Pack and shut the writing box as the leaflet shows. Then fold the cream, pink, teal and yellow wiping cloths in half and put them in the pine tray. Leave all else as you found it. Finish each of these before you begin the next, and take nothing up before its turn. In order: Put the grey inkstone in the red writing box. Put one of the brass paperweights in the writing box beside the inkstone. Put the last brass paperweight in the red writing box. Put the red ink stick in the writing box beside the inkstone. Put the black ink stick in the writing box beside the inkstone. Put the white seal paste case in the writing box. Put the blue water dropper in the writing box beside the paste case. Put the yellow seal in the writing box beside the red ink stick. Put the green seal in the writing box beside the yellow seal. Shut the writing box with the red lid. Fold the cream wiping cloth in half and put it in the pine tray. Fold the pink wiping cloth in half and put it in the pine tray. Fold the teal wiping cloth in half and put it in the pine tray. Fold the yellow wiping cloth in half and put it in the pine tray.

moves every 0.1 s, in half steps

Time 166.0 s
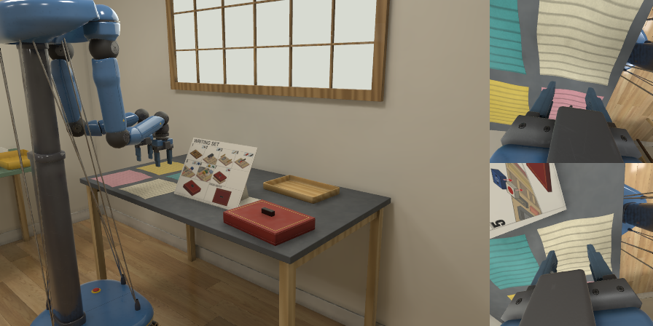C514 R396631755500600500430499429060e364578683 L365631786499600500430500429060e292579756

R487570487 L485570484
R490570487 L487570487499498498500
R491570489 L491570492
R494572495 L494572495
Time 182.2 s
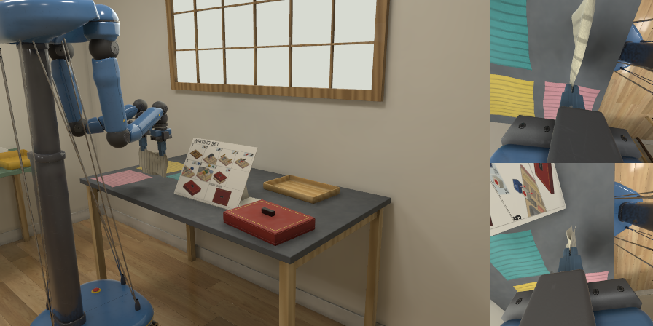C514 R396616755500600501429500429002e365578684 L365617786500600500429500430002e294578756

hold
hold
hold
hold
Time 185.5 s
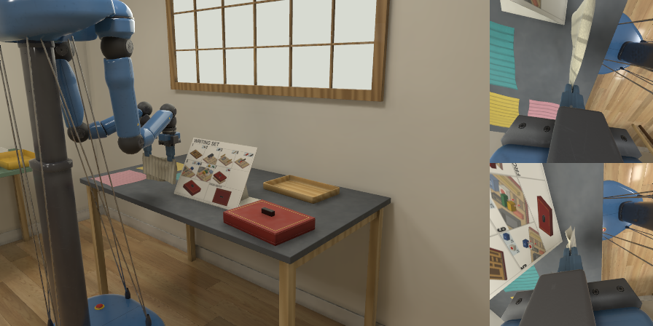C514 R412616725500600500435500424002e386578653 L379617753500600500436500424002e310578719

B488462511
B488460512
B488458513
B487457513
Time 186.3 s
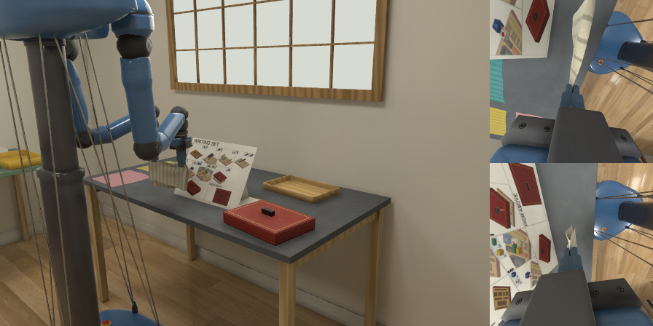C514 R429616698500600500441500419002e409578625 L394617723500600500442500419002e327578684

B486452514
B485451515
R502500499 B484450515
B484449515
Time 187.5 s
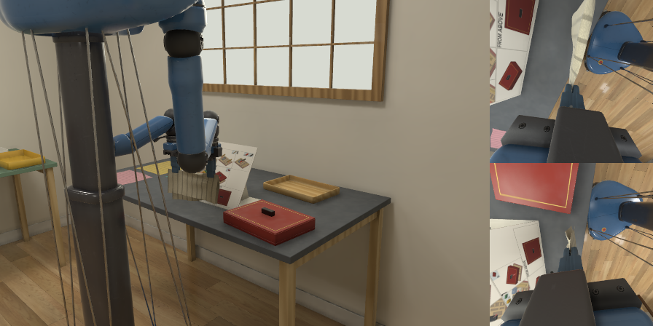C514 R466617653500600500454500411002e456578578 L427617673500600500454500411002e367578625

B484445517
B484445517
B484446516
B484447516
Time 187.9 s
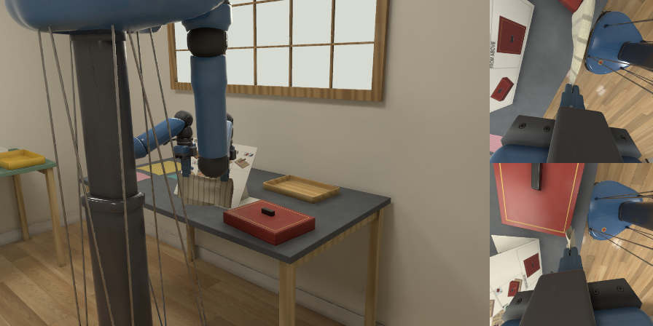C514 R481617639500600500458500409002e475578564 L441617657500600500459500409002e383578606

B484447516
B484447516
B484447516
B484448516
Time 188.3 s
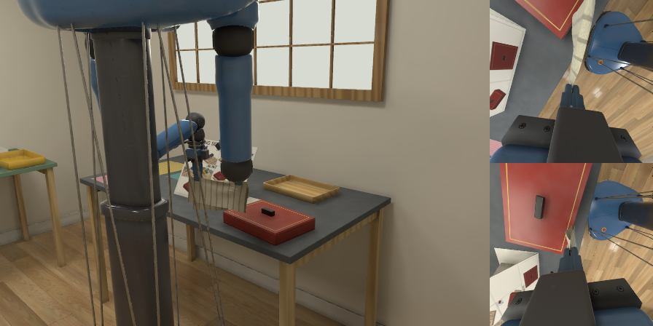C514 R495616626500600500463500407002e493578550 L454617642500600500463500407002e399578588

B484448515
B485449515
B485450515
B485452515
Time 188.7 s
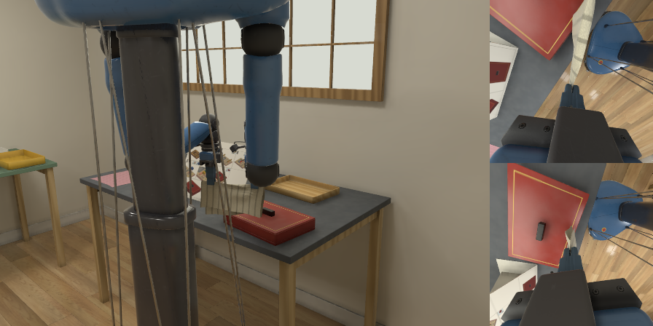C514 R508616616500600500467500406002e511578538 L466617630500600500467500405002e416578572

B485453514
B486453514
B486454514
B487455514
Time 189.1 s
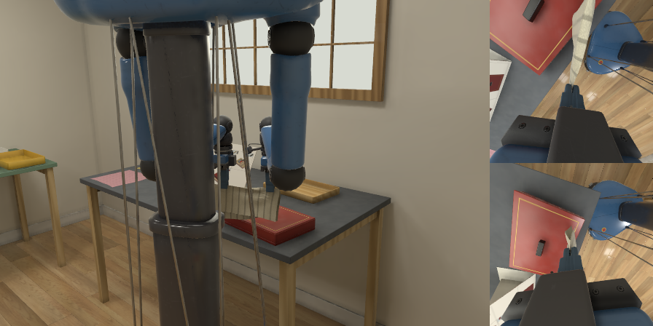C514 R523616604500600500471500404002e528578528 L481617616500600500472500404002e431578557

B487456513
B487458512
B487460512
B488461512
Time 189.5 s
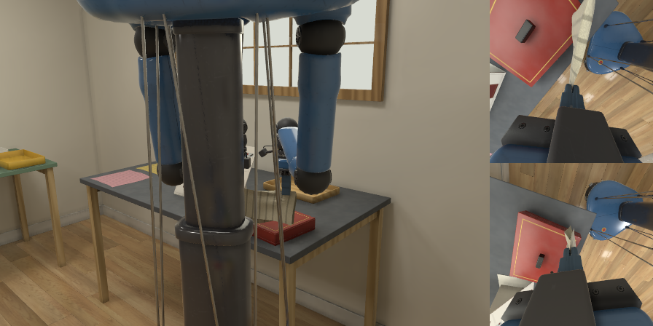C514 R536617595499600500475500403002e544578519 L494617606500600500476500403002e446578545

B489462512
B489464511
B489466510
B490467510
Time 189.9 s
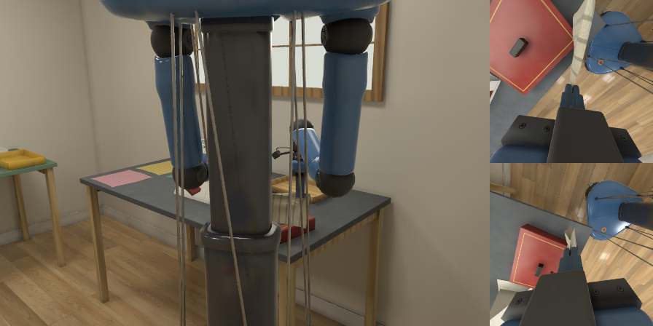C514 R547617588499600500478500402002e558578513 L504617598500600500479500402002e459578535

B491469509
B491471509
B491473508
B492474508
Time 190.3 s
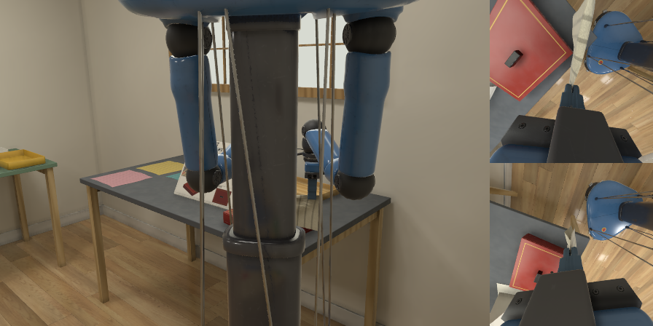C514 R556617583500600500481500402002e570578507 L513617591500600500482500402002e470578527

B493476507
B493478507
B494480506
B495482505
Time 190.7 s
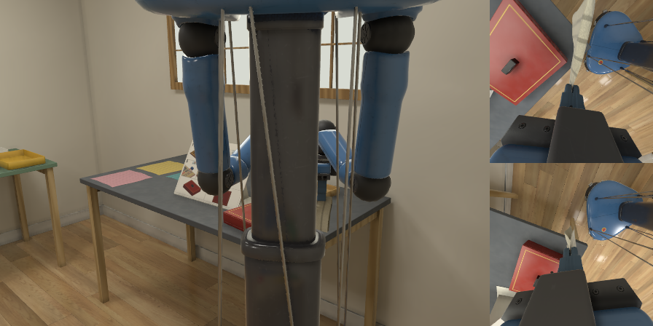C514 R563616579499600500483500401002e579578504 L520617586500600500484500401002e479578521

B495485504
B495487504
B496489504
B497491503
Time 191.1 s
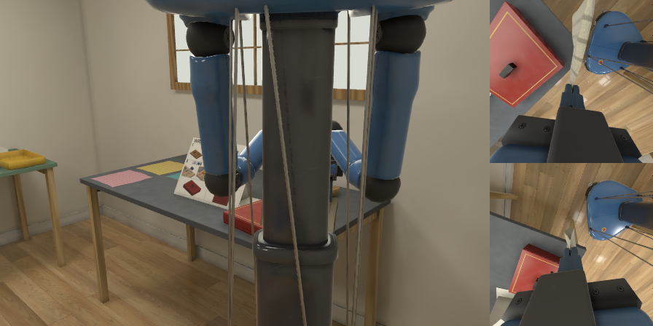C514 R567616577499600500484500401002e584578501 L524617583500600500485500401002e484578517

B498493502
B499495501
B499497501
hold
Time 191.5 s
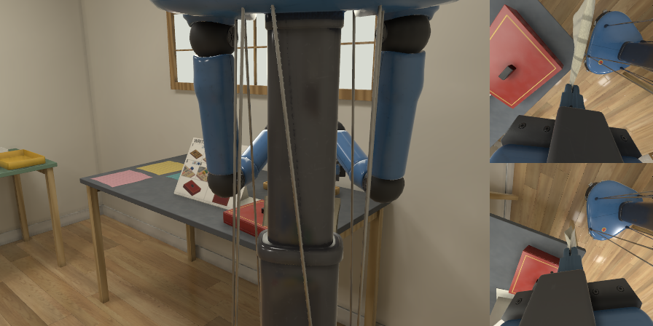C514 R569617576499600500485500401002e586578501 L525617583500600500485500401002e486578516

hold
hold
B500498502
B502493507
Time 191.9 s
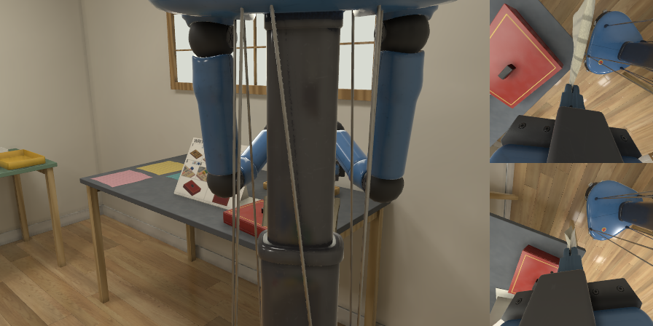C514 R568616576500600500485500401002e586578501 L525617583501600500486500401002e486578516

B505486515
B508478523
B511471530
B513464537
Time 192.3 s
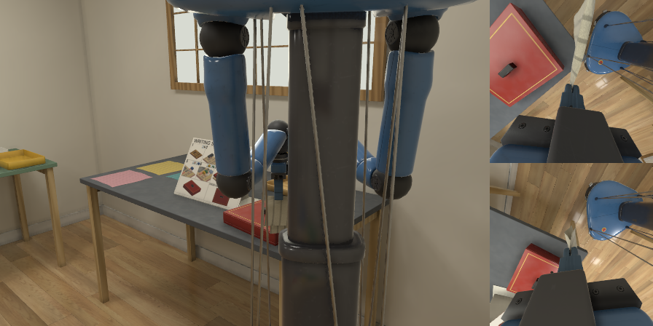C514 R571616580500600500491500400002e594578506 L527617584501600500492500400002e493578515

B516458543
B518453549
B520449554
B522445559
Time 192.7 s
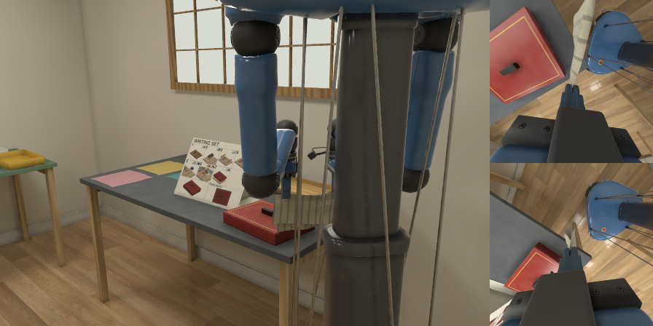C514 R578616592500600500508500400002e611578520 L534617588500600500509500400002e510578514

B524442563
B525439566
B526437568
B526436569
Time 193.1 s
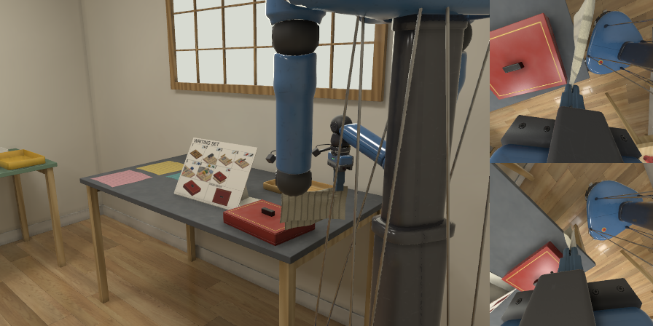C514 R583616607499600500529500404002e629578543 L541617594500600500529500404002e531578517

B526435569
B526436569
B526437567
B525439565
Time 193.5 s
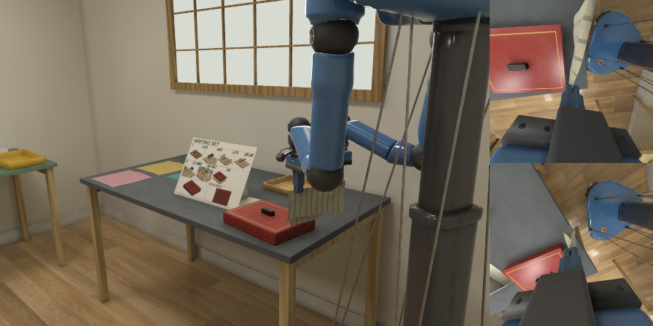C514 R585616623499600500548500412002e643578571 L547617602500600500549500413002e553578524

B523442562
B521447558
B519451553
B517455548
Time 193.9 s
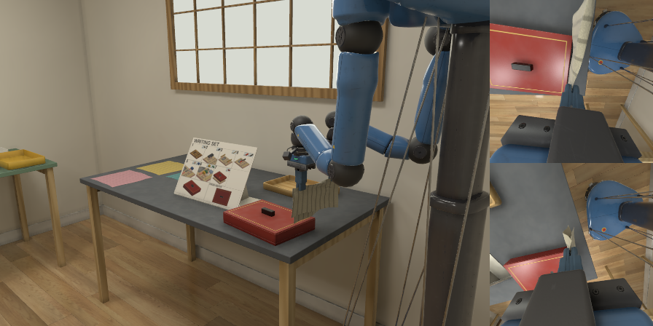C514 R584617637499600500563500422002e650578596 L549617609500600500563500422002e570578534

B515460542
B512467535
B510474528
B507481521
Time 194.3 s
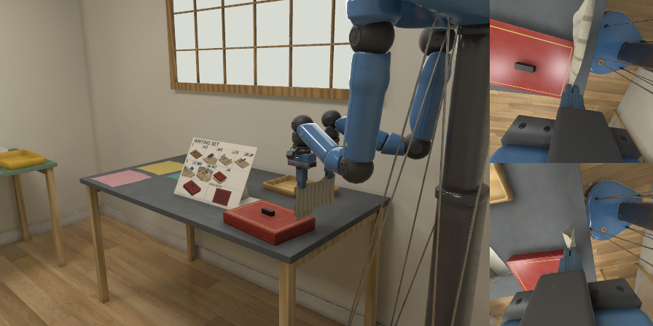C514 R582617645499600499570500429002e652578613 L551617614500600500571500429002e580578542

B504488513
B502494506
B504494504
B509487508
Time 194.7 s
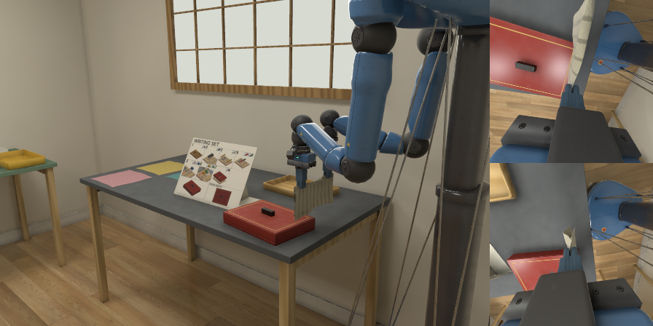C514 R581616646500600500572500430002e652578617 L550617615500600501572500431002e582578544

B517477514
B525469520
B531462524
B533458526
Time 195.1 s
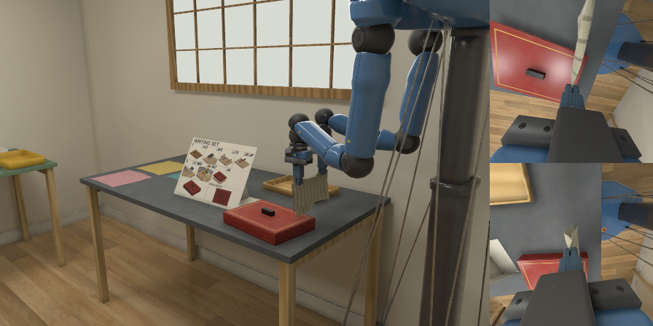C514 R577616661499600500576500435002e651578634 L549617628500600500577500436002e584578557

B534457527
B533460527
B530464525
B524469521
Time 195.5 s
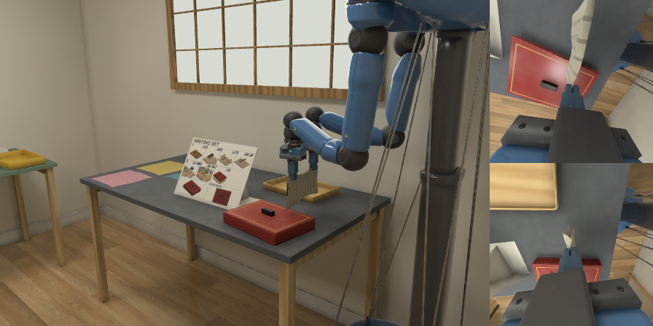C514 R571617679500600499581500441002e646578658 L545617643500600500581500442002e587578576

B518477516
B511486510
hold
hold
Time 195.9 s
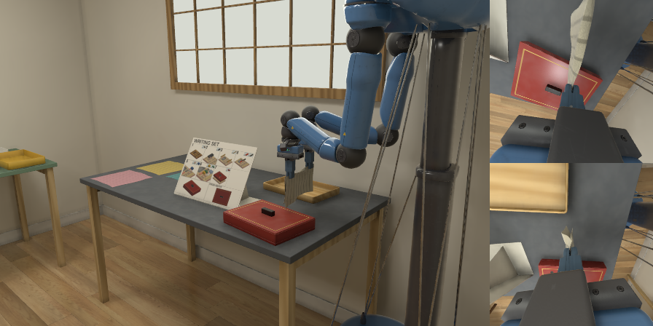C514 R569617685500600499583500443002e644578667 L544617648500600500583500444002e587578583

hold
hold
hold
hold
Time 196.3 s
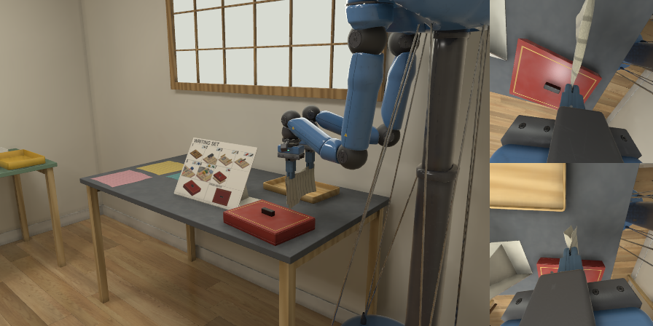C514 R569616683500600500583500443002e644578666 L544617646500600500583500444002e587578583

hold
hold
hold
hold
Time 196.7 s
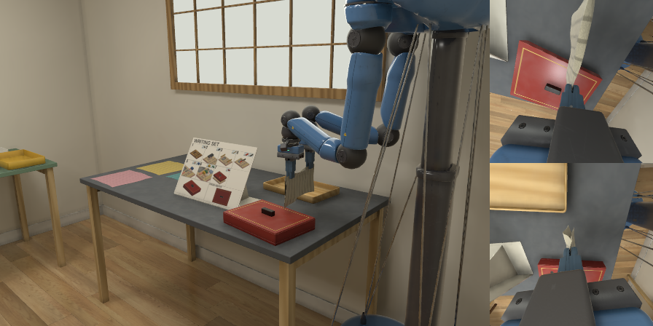C514 R569617684500600500582500443002e644578667 L544617647500600500583500444002e587578583

hold
hold
hold
hold
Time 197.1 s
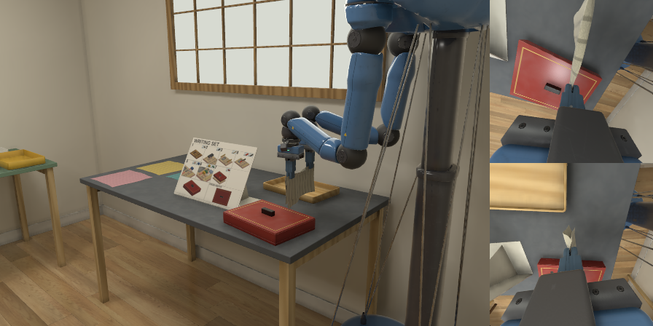C514 R569617683500600500582500443002e644578667 L544617647500600500583500444002e587578583

hold
hold
hold
hold
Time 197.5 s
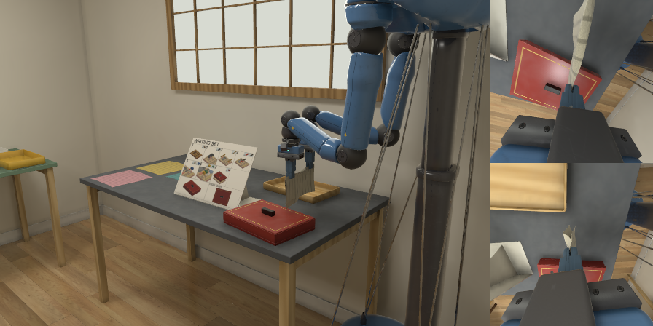C514 R569616683500600500582500443002e644578667 L544617647500600500583500444002e587578583

hold
hold
hold
hold
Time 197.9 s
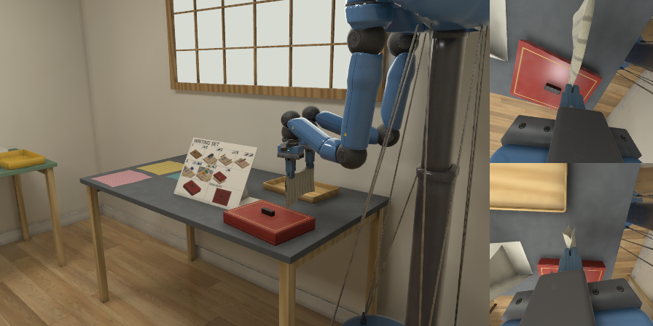C514 R569617683500600500582500443002e644578667 L544617647500600500583500444002e587578583

hold
hold
hold
hold
hold
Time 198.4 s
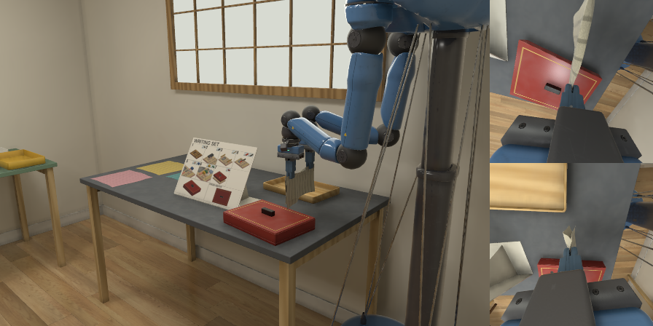C514 R569617683500600500582500443002e644578667 L544617647500600500583500444002e587578583

hold
hold
hold
hold
R499500507500496500500 L504498504499498498500
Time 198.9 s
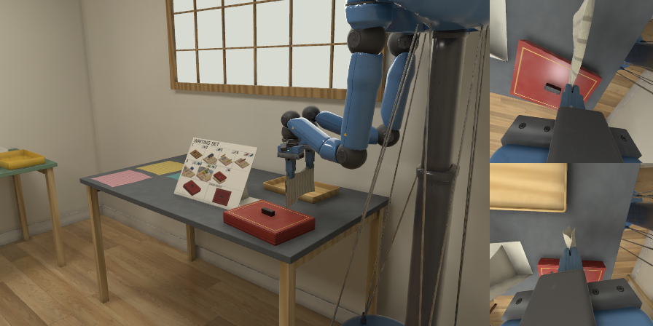C514 R569617683500600500583500444002e644578667 L544617647501600500583500444002e587578583

R500500518502492499500 L509498513499494498500
R500498536502488499500 L515498526496486496500
R501498551500482500500 L525498537495482494500
R500498563500476500500 L530498547496478491500
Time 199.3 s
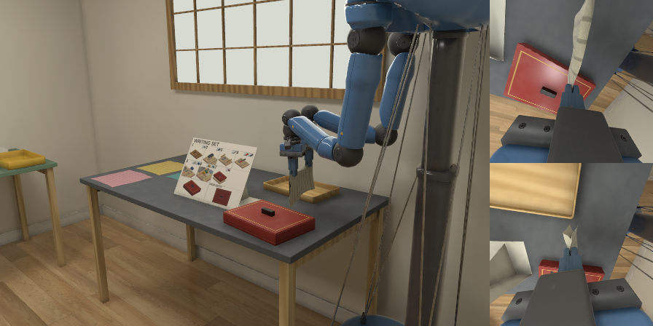C514 R569616692500600500589500454002e643578668 L548616653504600498588495454002e585578587

R499496570500474500500 L533498553495474489500
R497496571500474500500 L536496554496472487500
R496496569502474499500 L537496555496472488500
R498496568502472499500 L537496555496474488500
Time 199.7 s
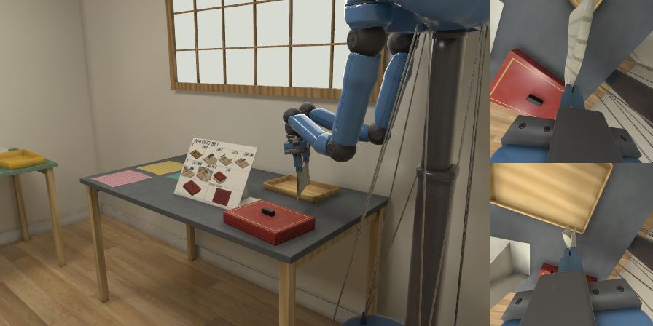C514 R568616708500600500596500473002e638577672 L556616666514599496595486474002e582576597

R498496568500472500500 L538496557498474487500
R497498566500474500500 L538496559498472487500
R496496564502474499500 L537496560498472487500
R496496564503472501500 L537496560500474487500
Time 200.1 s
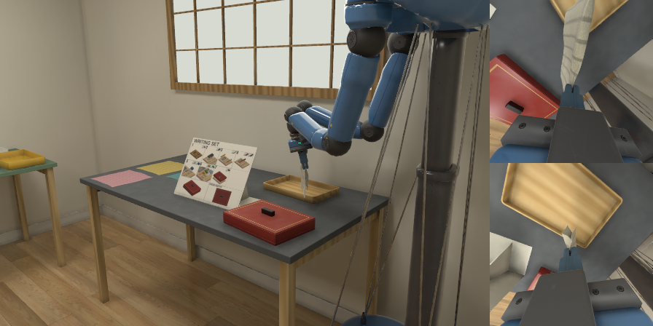C514 R567615723500600500600500493002e632575678 L564615679524597498597476494002e580573606

R496496564501472502500 L538498562500474487500
R497496562500472500500 L538498564501472488500
R496496560502474499500 L537496564503472487500
R496496560502474499500 L537496564503474487500
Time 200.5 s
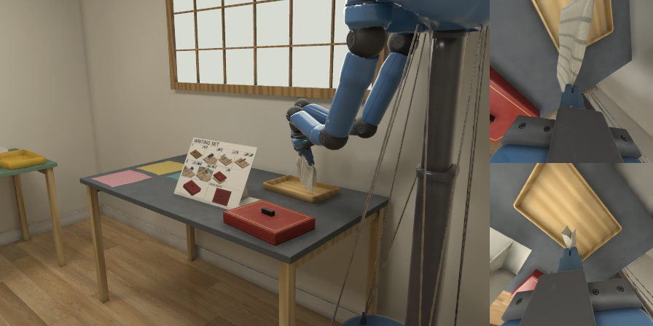C514 R567615736500600500599500514002e627573685 L573615693533594504593467514002e579569614

R498496559500474500500 L537496564503474487500
R497496557500472500500 L538496566504472487500
R497496557503472501500 L537496569505472488500
R498496555503474501500 L537496569505474488500
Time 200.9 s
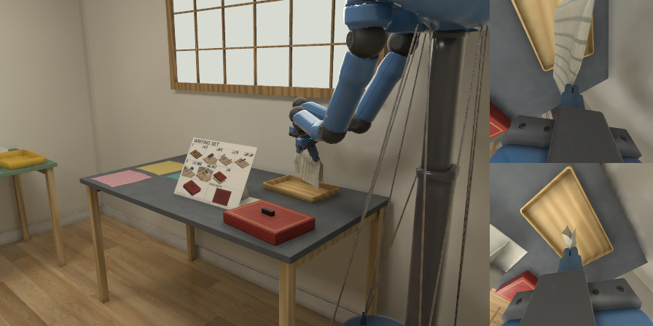C514 R566614749500600500594500535002e623569693 L581614708540591514585458531002e579565622

R498496555500474500500 L534496568505474488500
R499496552500474500500 L534498568506474490500
R498496550502474499500 L533498571506474490500
R498498550502474499500 L533496571508474489500
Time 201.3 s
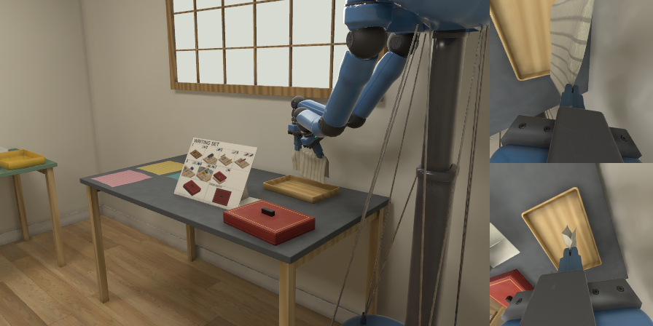C514 R566613761500600500585499553002e619564701 L589613724543587526574450546002e580560630

R500496549501474502500 L532496569509474491500
R502496544501478502500 L529498562507476492500
R500496536500482500500 L524496553505480493500
R501498524500486500500 L514498538504486496500
